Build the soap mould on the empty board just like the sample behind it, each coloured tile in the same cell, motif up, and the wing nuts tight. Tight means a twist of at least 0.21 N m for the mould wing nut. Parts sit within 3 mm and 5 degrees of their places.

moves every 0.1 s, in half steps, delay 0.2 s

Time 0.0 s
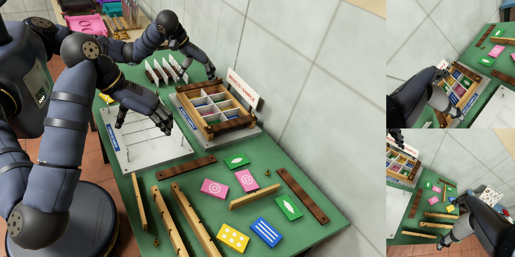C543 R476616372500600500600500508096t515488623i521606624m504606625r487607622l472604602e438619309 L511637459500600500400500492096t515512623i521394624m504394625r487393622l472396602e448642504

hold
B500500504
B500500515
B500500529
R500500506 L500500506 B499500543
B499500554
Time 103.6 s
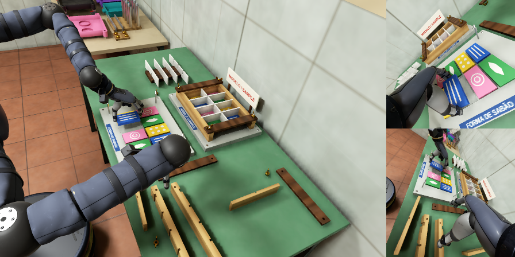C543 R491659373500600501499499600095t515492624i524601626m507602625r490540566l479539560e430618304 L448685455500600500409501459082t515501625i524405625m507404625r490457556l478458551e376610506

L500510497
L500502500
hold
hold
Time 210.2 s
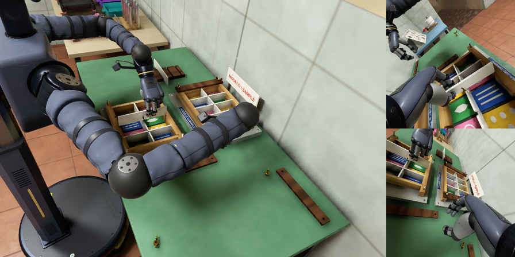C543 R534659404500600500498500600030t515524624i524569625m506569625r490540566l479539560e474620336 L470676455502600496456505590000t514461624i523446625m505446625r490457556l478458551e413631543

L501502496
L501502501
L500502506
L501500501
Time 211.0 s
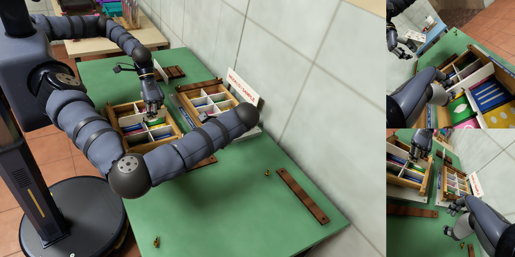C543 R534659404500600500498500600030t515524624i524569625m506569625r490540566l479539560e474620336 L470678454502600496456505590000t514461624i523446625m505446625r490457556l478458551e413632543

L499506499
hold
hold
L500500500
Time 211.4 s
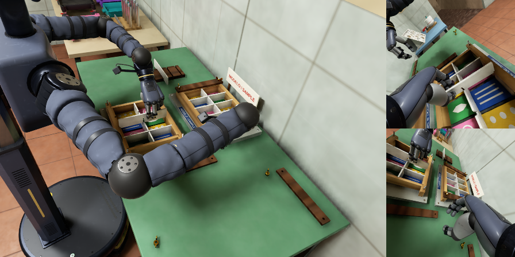C543 R534659404500600500498500600030t515524624i524569625m506569625r490540566l479539560e474620336 L470679455502600496456505590000t514461624i523446625m505446625r490457556l478458551e413632543

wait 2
Lt501488496
L499504501t500491497i499506498m500506497
L499512501497500500500t500493498i499504498m501505498
L499520501t500494499i499503499m501504499
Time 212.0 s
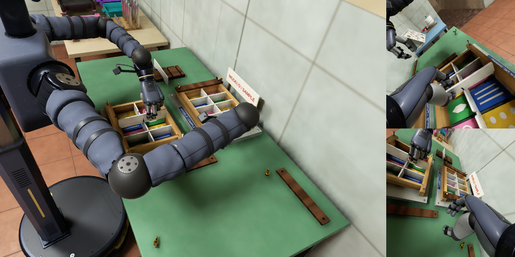C543 R534659404500600500498500600030t515524624i524569625m506569625r490540566l479539560e474620336 L470680454502600496457505590000t514462624i523446625m505446625r490457556l478458551e413632543

L500524500t500495499i499502499m500503499r500500501l501501501
L500526500t500495499r500501502l501501502
L500526500t500496499i500502500r500501502
L500524500r500501502l500501502
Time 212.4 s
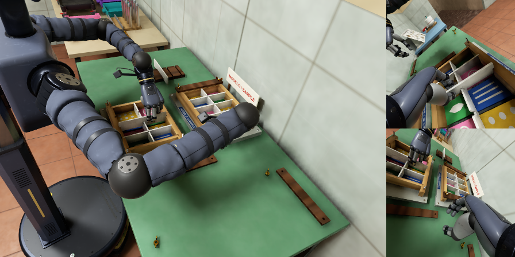C543 R534659404500600500498500600030t515524624i524569625m506569625r490540566l479539560e474620336 L470684454502600495457506590002t514462624i523446625m507446626r490457557l478459551e412635543

L500514500t500496499m500502499r500501502l500501502
L499506501i500501499
L499504501r500500502l501500502
Lt500498499m500502499r500500501l500500501
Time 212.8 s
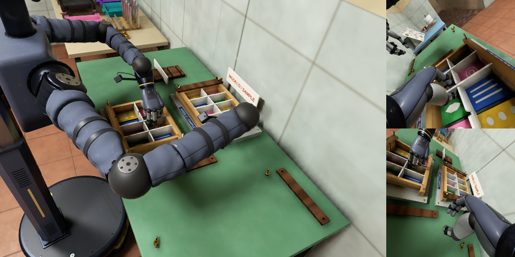C543 R534659404500600500498500600030t515524624i524569625m506569625r490540566l479539560e474620336 L470688454502600495457506590002t514463625i524446626m506446626r490459560l478460554e412638542

Lt500499500i500501500m500501500r500500499l500500499
Lt500501500i500500501m500499500
Lt500502500i500498500m500498500r500500499l500500499
L500502500t500504500i500497500m500496500
Lt500505500i500495500m500496500
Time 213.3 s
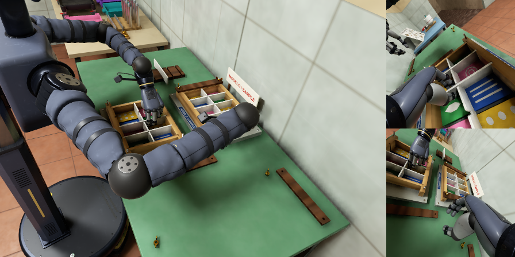C543 R534659404500600500498500600030t515524624i524569625m506569625r490540566l479539560e474620336 L470689455502600495457506590004t514464625i524445626m507445626r490459560l478460554e412638542

Lt500505500i500493500m500493500r500500502l500500502
Ll501501504
Lt501501500
Lm500499500r500500502
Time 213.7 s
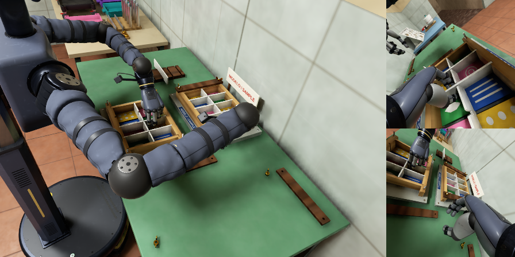C543 R534659404500600500498500600030t515524624i524569625m506569625r490540566l479539560e474620336 L470689455502600495456506590015t514469625i524439625m507439626r490459561l478460555e412639542

Ll500500502
Lr500500502
Lr500500502
Lr500500502
hold
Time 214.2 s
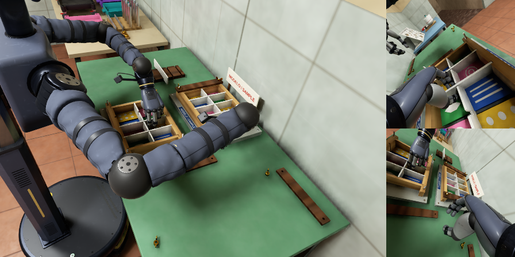C543 R534659404500600500498500600030t515524624i524569625m506569625r490540566l479539560e474620336 L470689454502600495457506590018t515469625i524437625m507437626r490459564l478461559e412638542

L500496500r500501501
L500476500r500501501
L499452504
L499434521500492500500e492454523
L500430544500482500500t500501500i500499500m500499500e481450532
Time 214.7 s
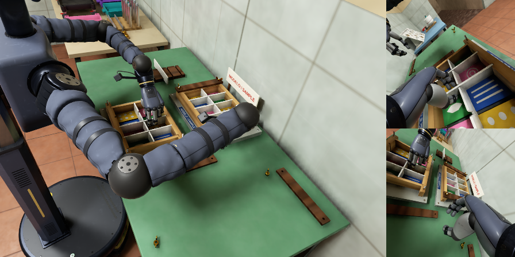C543 R534659404500600500498500600030t515524624i524569625m506569625r490540566l479539560e474620336 L470685454502600495457506590018t515469625i524437625m507437626r490460566l478461559e412637542

L500442566501474501500
L499460582501468501500
L499466588500466500500
L502468588501464501500
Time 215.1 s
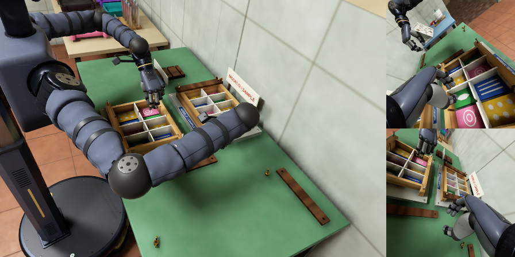C543 R534659404500600500498500600030t515524624i524569625m506569625r490540566l479539560e474619336 L470673464503600496446505584019t515470625i524436625m507436626r490460566l479461559e408628549

L502470588501464501500
L501472586501466501500
L502480588501466501500e451480528
L502490588501466501500e455480524
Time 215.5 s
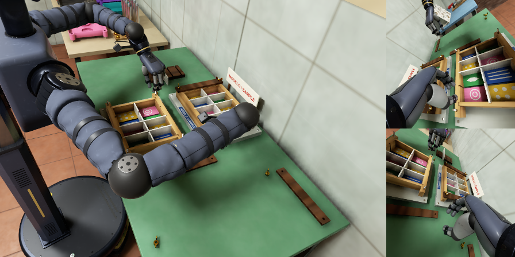C543 R534659404500600500498500600030t515524624i524569625m506569625r490540566l479539560e474619336 L470665486503600497423505564019t515470625i524436625m507436626r490460566l479461559e396623559

Re500502500 L499500588501464501500
L499506588501464501500
L502514588501466501500
L502524588501466501500
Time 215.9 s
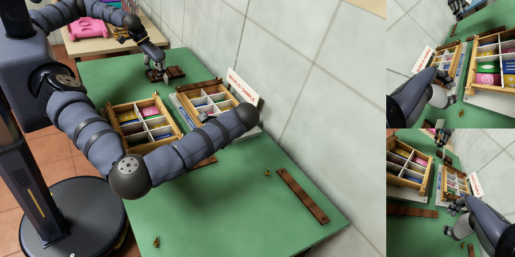C543 R534659404500600500498500600030t515524624i524569625m506569625r490540566l479539560e474621336 L471663505503600498409504540019t515470625i524436625m507436626r490460566l479461559e385620564

L502524588501464501500
L502524588501464501500
L501524586501466501500
L499524588501466501500
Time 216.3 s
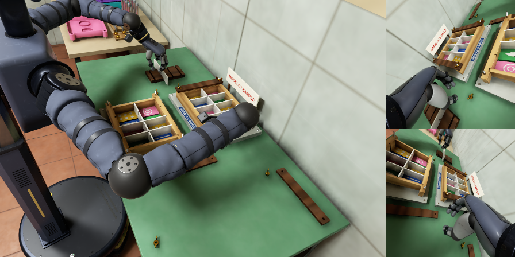C543 R534659404500600500498500600030t515524624i524569625m506569625r490540566l479539560e474620336 L471668525502600499401502514019t515470625i524436625m507436626r490460566l479461559e376621567

L501524589501464501500
L502524588501464501500
L502526588501466501500
L502524585500466500500
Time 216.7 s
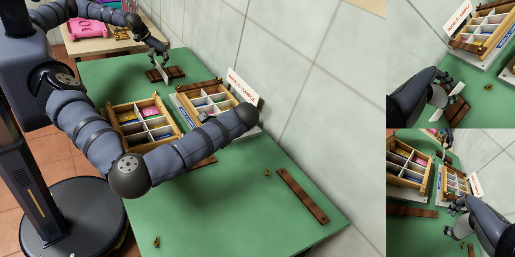C543 R534659404500600500498500600030t515524624i524569625m506569625r490540566l479539560e474620336 L472673545501600500401501487019t515470625i524436625m507436626r490460566l479461559e371623569

L502522574500470500500e500502500
L500520561500476500500
L500516541500484500500
L499514524501490501500
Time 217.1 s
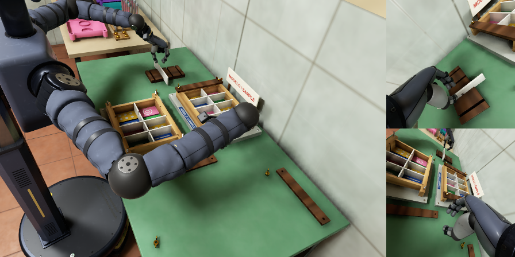C543 R534659404500600500498500600030t515524624i524569625m506569625r490540566l479539560e474620336 L472679562500600500407500464019t515470625i524436625m507436626r490460566l479461559e370625569

L500506511
hold
hold
L500500500
